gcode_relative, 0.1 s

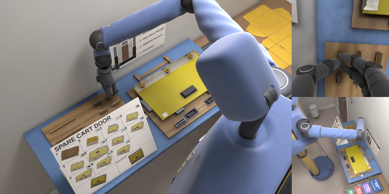R 780 -266 52, 0 -1 -100, -97 24 0, 3, tips 0 -14 176, 15 12 178, -15 12 178. Base. Camera 17 407 1402, 36 -46 -81, -79 -62 1

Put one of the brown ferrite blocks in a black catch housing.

G91 G1 X-0.8 Y-0.8 Z9.2 A0.0 B0.0 C0.0 S0.0
